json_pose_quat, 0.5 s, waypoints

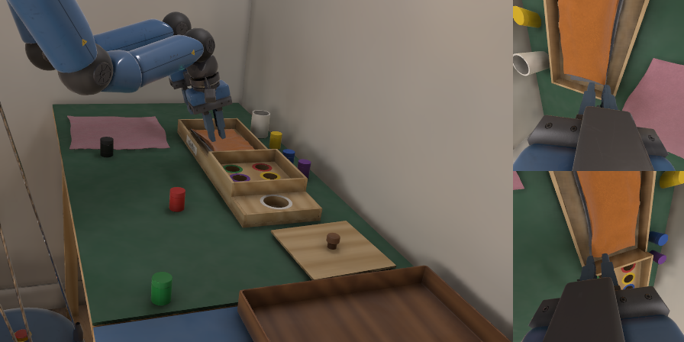R 554 91 81, 27 1 -96, 96 3 27, 15. L 549 291 83, 28 0 -96, -96 -3 -28, 15. Base. Camera 163 -1177 563, 34 85 -39, 94 -33 11
{"right": {"position": [0.554, 0.091, 0.081], "rotation": [0.097, 0.688, 0.712, 0.098], "gripper": 0.015}, "left": {"position": [0.549, 0.291, 0.083], "rotation": [0.100, -0.710, 0.690, -0.101], "gripper": 0.015}, "base": [0.000, 0.000, 0.000]}

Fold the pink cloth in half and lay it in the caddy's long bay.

{"base": [0.000, 0.000, 0.099]}
